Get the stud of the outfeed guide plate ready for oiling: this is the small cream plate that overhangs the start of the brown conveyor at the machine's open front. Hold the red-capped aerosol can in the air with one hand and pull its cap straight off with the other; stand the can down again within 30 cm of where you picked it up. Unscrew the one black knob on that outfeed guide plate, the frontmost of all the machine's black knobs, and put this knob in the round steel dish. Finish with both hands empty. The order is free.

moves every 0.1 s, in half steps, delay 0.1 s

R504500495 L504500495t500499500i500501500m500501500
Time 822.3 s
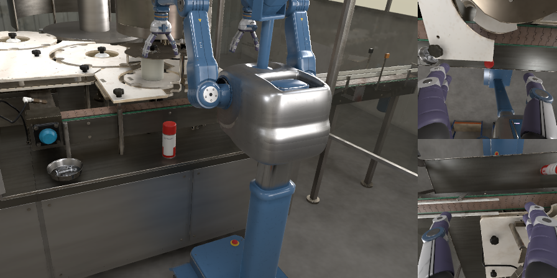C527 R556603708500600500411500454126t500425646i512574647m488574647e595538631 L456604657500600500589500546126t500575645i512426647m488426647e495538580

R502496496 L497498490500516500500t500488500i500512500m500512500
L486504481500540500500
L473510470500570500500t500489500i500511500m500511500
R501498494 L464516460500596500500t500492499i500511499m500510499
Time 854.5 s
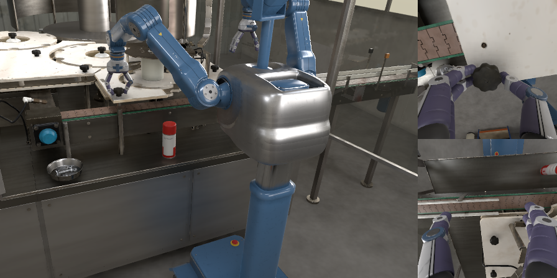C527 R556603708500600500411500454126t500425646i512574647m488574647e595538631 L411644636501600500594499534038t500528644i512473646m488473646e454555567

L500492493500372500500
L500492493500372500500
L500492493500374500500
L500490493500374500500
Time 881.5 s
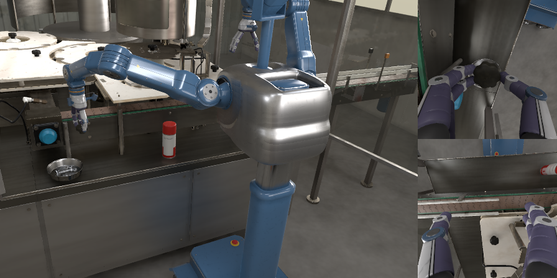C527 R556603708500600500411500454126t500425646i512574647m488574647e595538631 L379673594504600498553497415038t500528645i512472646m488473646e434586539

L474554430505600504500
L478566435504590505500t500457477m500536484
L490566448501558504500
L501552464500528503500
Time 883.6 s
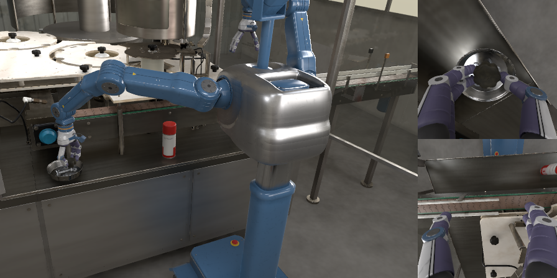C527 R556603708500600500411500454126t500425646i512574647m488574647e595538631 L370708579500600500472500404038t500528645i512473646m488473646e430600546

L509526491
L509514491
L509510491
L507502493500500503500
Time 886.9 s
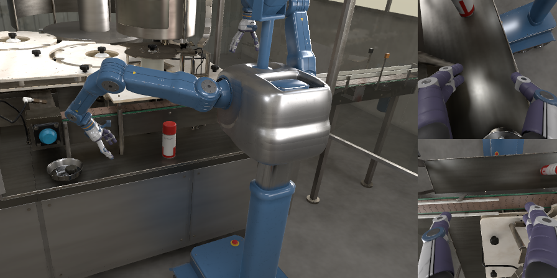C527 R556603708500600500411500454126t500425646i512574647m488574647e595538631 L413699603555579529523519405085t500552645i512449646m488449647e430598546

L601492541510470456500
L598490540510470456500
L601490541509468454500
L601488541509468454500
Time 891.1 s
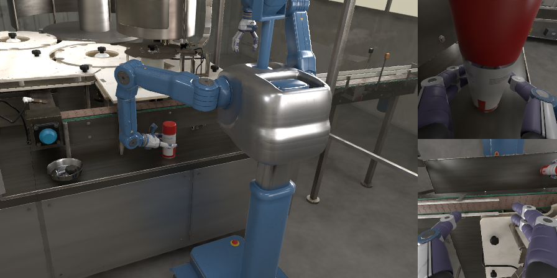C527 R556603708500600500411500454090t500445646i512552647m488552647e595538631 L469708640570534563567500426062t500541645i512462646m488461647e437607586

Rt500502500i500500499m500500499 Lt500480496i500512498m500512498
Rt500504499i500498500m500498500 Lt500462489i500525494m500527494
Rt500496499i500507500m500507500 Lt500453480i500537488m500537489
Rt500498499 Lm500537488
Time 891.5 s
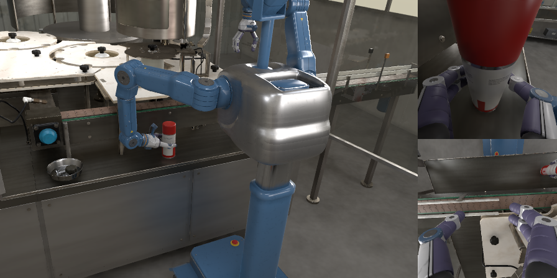C527 R556603708500600500411500454081t500450646i512548647m488548647e595538631 L469708640570534563567500426056t500537645i512464646m488462646e437607586

Lt500455480i500538487m500540487
R499506491498506504500 L499490496
R493520483494516512500 L499478496
R487538472488528518500 L509464499500502500500
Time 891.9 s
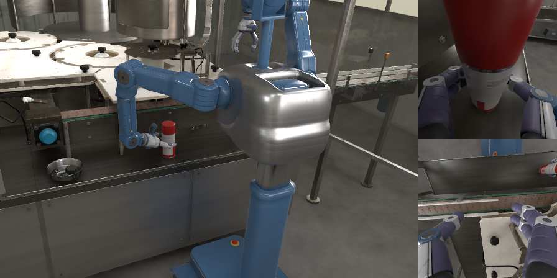C527 R555605707497600498409496459085t500448646i512550647m488550647e596538631 L469706640570534563567500426055t500536644i512464646m488462646e437606585

R482554461483538527500 L524450505
R478562456477544529500 L547452518500504500500
R477564458474546529500 L569470531500504500500
R475566459471546528500 L585486540500506500500
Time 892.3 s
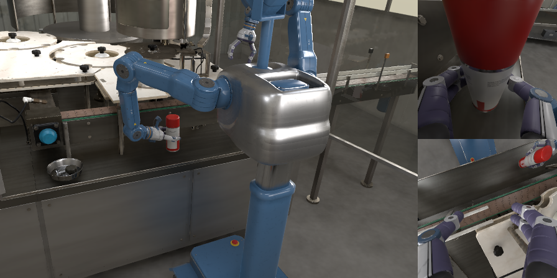C527 R550616700479597488404477485085t500448646i512551647m488551647e600537632 L476698643571534561565500424055t500536644i512464646m488462646e437600584

R475566459468546528500 L589492542500506500500
R476566456464544526500 L591492541500506500500
R476566456463542524500 L591492538501506502500
R474566454459540522500 L585492535
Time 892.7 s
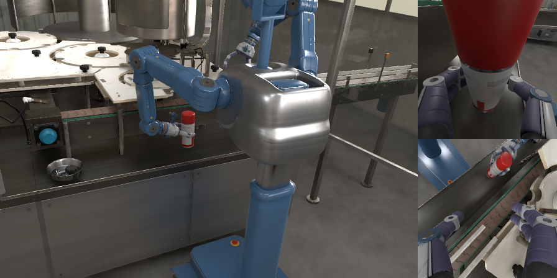C527 R543630692456587477411461523085t500448646i512551647m488551647e605539637 L494697652574535558562499421055t500536644i512464646m488462646e449596601

R476566456456538522500 L568492530502504499500
R474566457455536520500 L543494518
R474566457454534518500 L519498506
R473566455453530517500 L506498498
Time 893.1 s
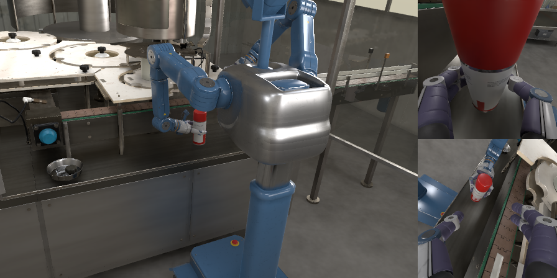C527 R536646682434567466431464562085t500448646i512551647m488551647e608547650 L506696658575534556560500420055t500536644i512464646m488462646e464595615

R474566454451528518500
R474568454448526517500
R474568457446524517500
R475562462451520513500 L500498497
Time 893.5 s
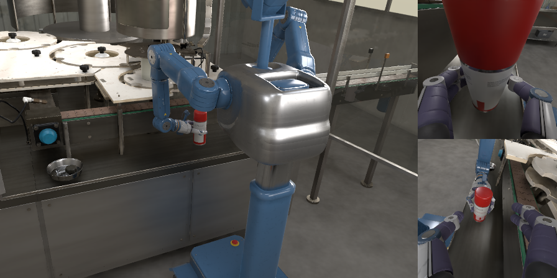C527 R530660673420544458448484584085t500448646i512551647m488551647e601561664 L506696658575534556560500420055t500536644i512464646m488462646e464595615

R481548470460514509500
R490532475473510507500
hold
hold
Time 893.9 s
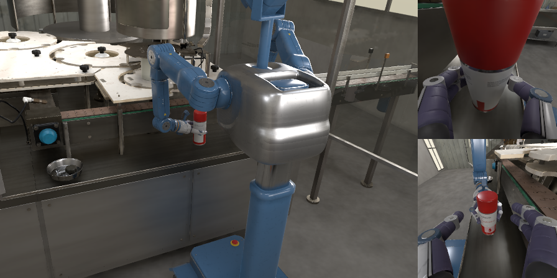C527 R526667668415531457454500589085t500448646i512551647m488551647e594571670 L506696658575534556560500420055t500536644i512464646m488462646e464595615

R503496498
hold
hold
hold
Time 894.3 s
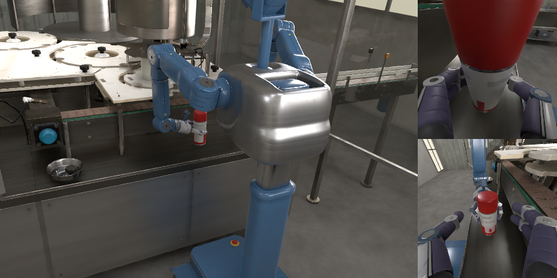C527 R526667668415531457454500589085t500448646i512551647m488551647e594571670 L506696658575534556560500420055t500536644i512464646m488462646e464595615

R504498495500500500500
hold
hold
hold
R475510486t500503500i500497500m500497500
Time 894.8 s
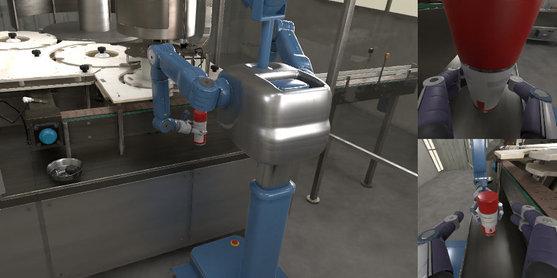C527 R526667668415531457454500589085t500448646i512551647m488551647e594571670 L506696658575534556560500420055t500536644i512464646m488462646e464595615

R450522475t500510500i500495500m500495500
R435530465t500503500i500497500m500497500
R435528465t500510500i500494500m500494500
R444524467t500496500i500500499m500500499
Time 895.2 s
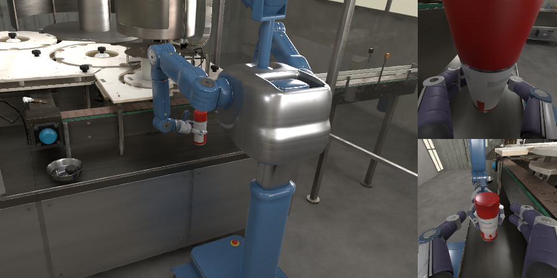C527 R518670665415531456454500589076t500454646i512547647m488547647e580573667 L506696658575534556560500420055t500536644i512464646m488462646e464595615

R453518472t500507500i500493500m500493500
R464514477t500495500i500502500m500502500
R470510479
R482506486
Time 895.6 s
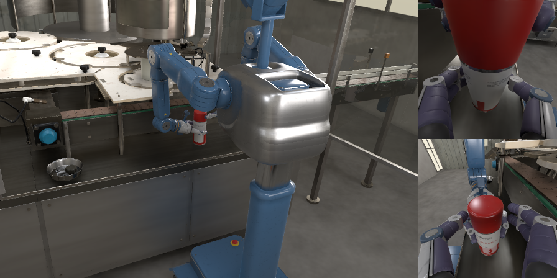C527 R507675660415531457454500589069t500457646i512543647m488543647e565578661 L506696658575534556560500420055t500536644i512464646m488462646e464595615

R493500493
R501498494500500500500
hold
R502498496t500505500i500495500m500495500
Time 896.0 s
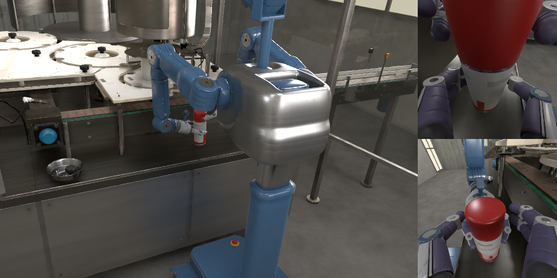C527 R505676658415531457454500589078t500452646i512547647m488547647e562579659 L506696658575534556560500420055t500536644i512464646m488462646e464595615

hold
Rt500505500
Rt500504500i500495500m500495500
Rt500504500i500495500m500495500
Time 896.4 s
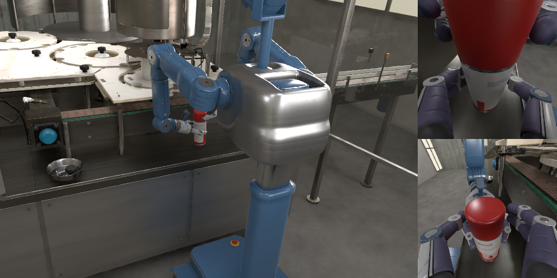C527 R505676658415531457454500589070t500456646i512543647m488543647e562579659 L506696658575534556560500420055t500536644i512464646m488462646e464595615

Rt500499500i500495500m500495500
Ri500495500m500495500
Ri500495500m500495500
Ri500495500m500495500
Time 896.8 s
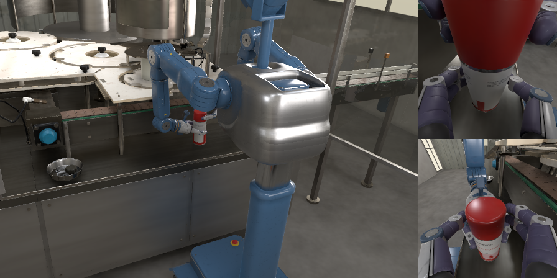C527 R505676658415531457454500589064t500456646i512537647m488537647e562579659 L506696658575534556560500420055t500536644i512464646m488462646e464595615

Ri500495500m500499500
Rt500509499i500494499m500494499
Rt500528494i500481495m500480495
Rt500544486i500469490m500467490
Rt500547482i500464487m500463487
R501496494t500548481i500462486m500462486
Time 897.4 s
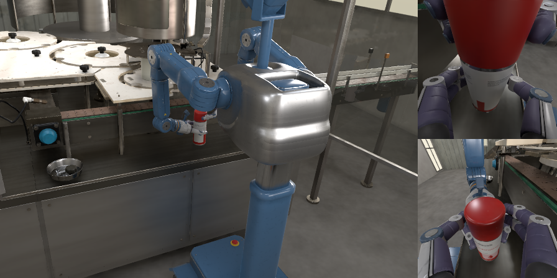C527 R505676658415531457455500589058t500459645i512534646m488534646e562579659 L506696658575534556560500420055t500536644i512464646m488462646e464595615

R501490494
R501482494m500461486
R502474496t500546482
R502468496
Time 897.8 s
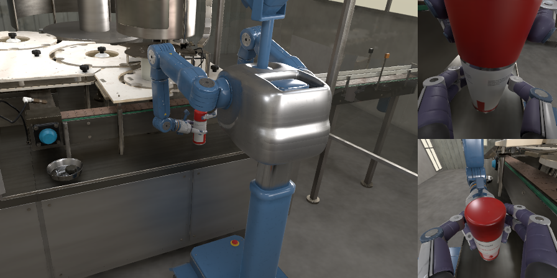C527 R505675658415532457455500589057t500460645i512534646m488534646e562578658 L506696658575534557560500420055t500536644i512464646m488462646e464594615

R501464494
R500460493
R501456494
R501460494
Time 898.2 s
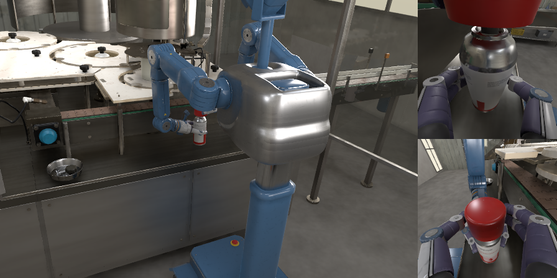C527 R505668658415531457455500589057t500460645i512534646m488534646e563572655 L506696658575534556560500420055t500536644i512464646m488462646e464595615

R501474494
hold
hold
hold
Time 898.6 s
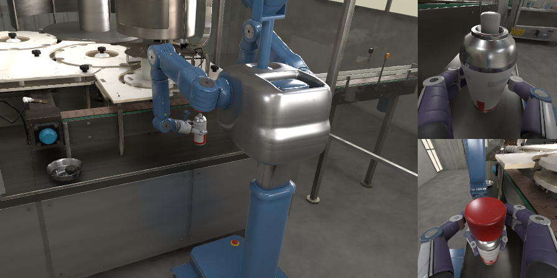C527 R505663658415531457454500589057t500460645i512534646m488534646e564568652 L506696658575534556560500420055t500536644i512464646m488462646e464595615

hold
R501496494
R500496493
hold
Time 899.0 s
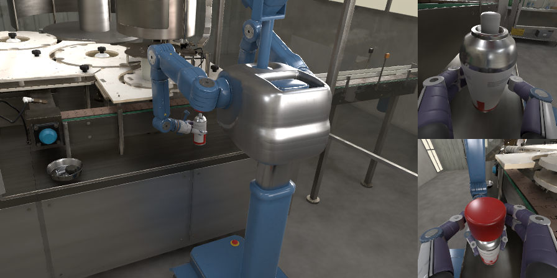C527 R505663658415531457454500589057t500460645i512534646m488534646e564568652 L506696658575534556560500420055t500536644i512464646m488462646e464595615

hold
hold
R522504504 L493512490
R548512515 L486526483
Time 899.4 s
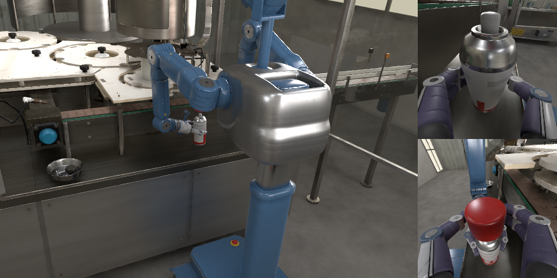C527 R506663658415531457454500589057t500460645i512534646m488534646e565568653 L505697658575534556560500420055t500536644i512464646m488462646e463596615

R574522528 L483538480
R586530534 L484542482
R586546534 L493534487
R574562528 L498522494
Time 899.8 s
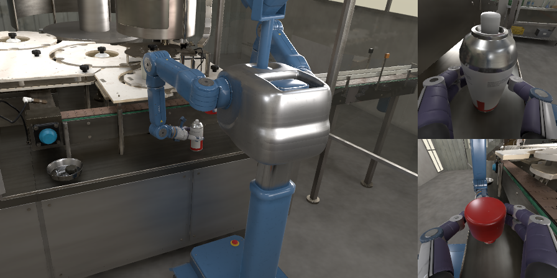C527 R520668664415530457455500589057t500460645i512534646m488534646e580571665 L502705655575534556560500420055t500536644i512464646m488462646e460602614

R556580519 L501512494
R537592513 L499508496
R518598504
R507600500 L500500497
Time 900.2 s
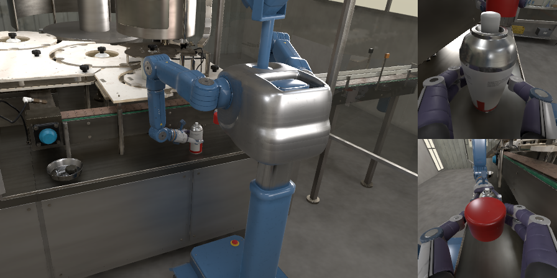C527 R530688669415530456454500589057t500460645i512534646m488534646e592590678 L502708655575534556560500420055t500536644i512464646m488462646e460606614

R502596496
R502596496
R502592496
R502586496
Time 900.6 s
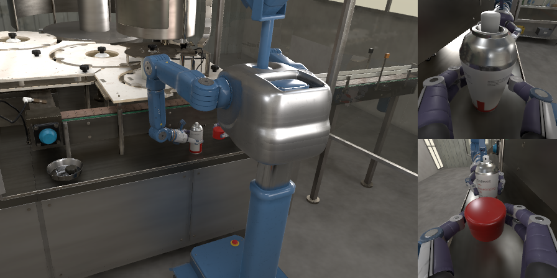C527 R530706669415531456454500589057t500460645i512534646m488534646e588605680 L502708655575534556560500420055t500536644i512464646m488462646e460606614

R502566496
R502540499
R500522497
R502512496
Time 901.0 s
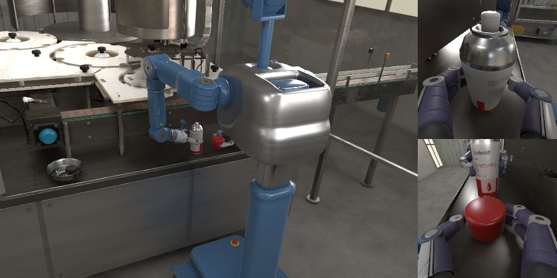C527 R530719669415531456454500589057t500460645i512534646m488534646e585620679 L502708655575534556560500420055t500536644i512464646m488462646e460606614

hold
hold
R500498497
hold
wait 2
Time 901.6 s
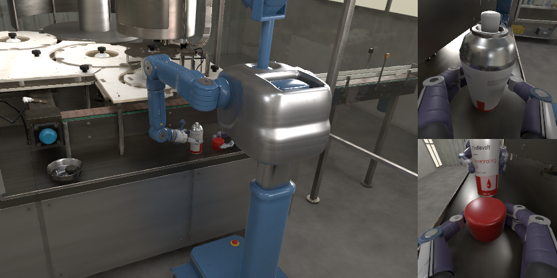C527 R530720669415531457454500589057t500460645i512534646m488534646e585621679 L502708655575534556560500420055t500536644i512464646m488462646e460606614

R502498499
hold
R502500499
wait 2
Rt500536489i500470491m500470491 L500500497t500465489i500530492m500531492
Rt500513498i500489498m500489498 Lt500488498i500511499m500511499
Rt500499500i500501500m500501500 Lt500501500i500499500m500499500
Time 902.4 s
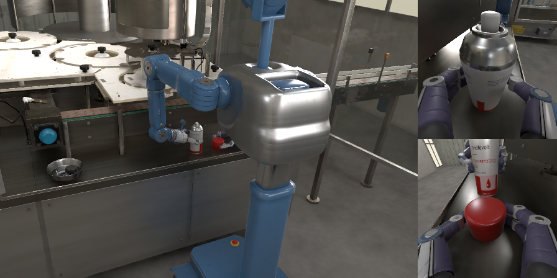C527 R530720669415531457454500589057t500460645i512534646m488534646e585621679 L502708655575534556560500420056t500536645i512464646m488462646e460606614

Rt500497500i500503500m500503500 Lt500503500i500497500m500497500
Rt500496500i500505500m500505500 Lt500504500i500495500m500495500
Rt500491500i500513500m500512500 Lt500510500i500489500m500490500
Rt500491501 Lt500511500m500492500
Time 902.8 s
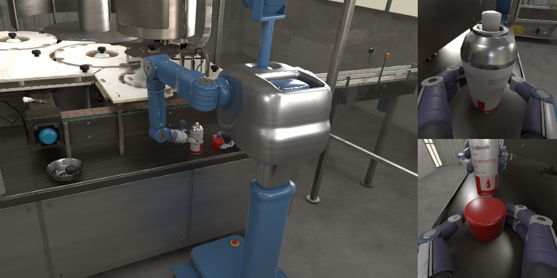C527 R530720669415531457454500589064t500456645i512537646m488538646e585621679 L502708655575534556560500420062t500540645i512461647m488459646e460606614

Rt500497501i500508500m500507500 Lt500507501i500494500m500496500
Lt500502501
Rt500503500
R507496500 L498496494t500499500
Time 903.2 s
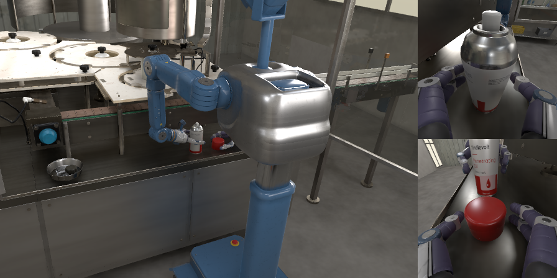C527 R530720669415531457454500589080t500450646i512547647m488547647e585621679 L502708655575534556560500420079t500549646i512453647m488452646e460606614

R530486511 L476486478
R555474525 L454474460
R568458532 L441456452
R571444533 L439444450
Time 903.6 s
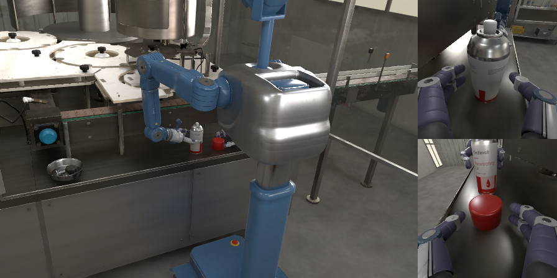C527 R537717673415531457454500589078t500452645i512547647m488547647e590619680 L496704650575534557560500420078t500548646i512453647m488453646e454604609

R571434533 L441432452
R567434531 L444430454
R542456517 L465454469
R518480504 L484480484
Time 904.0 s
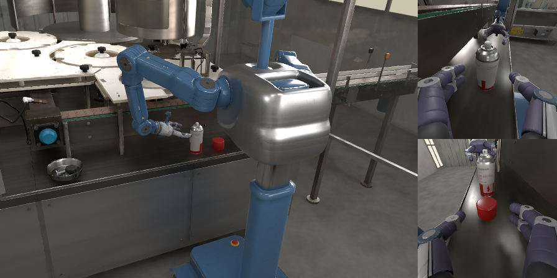C527 R551704679415531457455500589078t500452645i512547647m488547647e609606683 L484691641575534557560501420078t500548645i512453647m488453646e438592583

hold
hold
R502500499
hold
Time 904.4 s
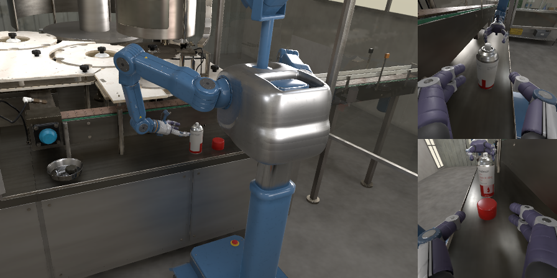C527 R551704680415531456454500589078t500452645i512547647m488547647e609606683 L484691641575534556560500420078t500548645i512453647m488453646e438592582

hold
L500498493
L498498494
hold
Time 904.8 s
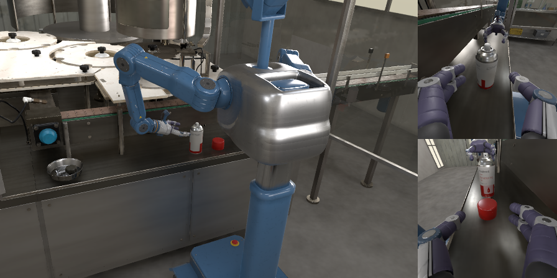C527 R551704680415531456454500589078t500452645i512547647m488547647e609606683 L484691640575534556560500420078t500548645i512453647m488453646e438592582

hold
hold
hold
hold
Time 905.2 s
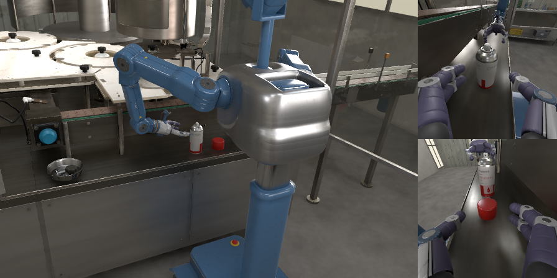C527 R551704680415531456454500589078t500452645i512547647m488547647e609606683 L484690640575534556560500420078t500548645i512453647m488453646e438592582

hold
hold
hold
hold
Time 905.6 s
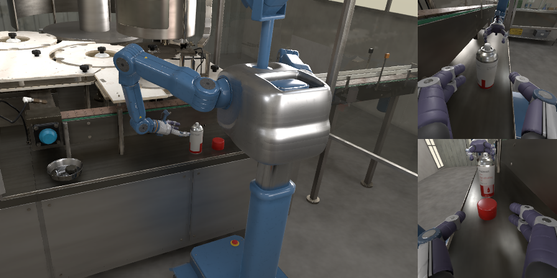C527 R551704680415531456454500589078t500452645i512547647m488547647e609606683 L484690640575534556560500420078t500548645i512453647m488453646e438592582

hold
hold
hold
hold
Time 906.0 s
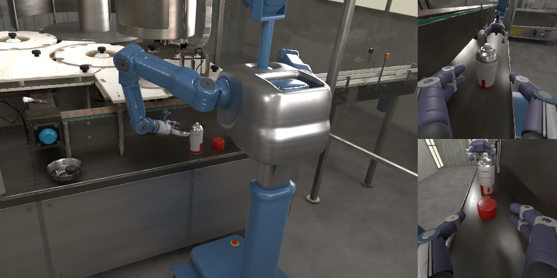C527 R551704680415531456454500589078t500452645i512547647m488547647e609606683 L484690640575534556560500420078t500548645i512453647m488453646e438592582

done
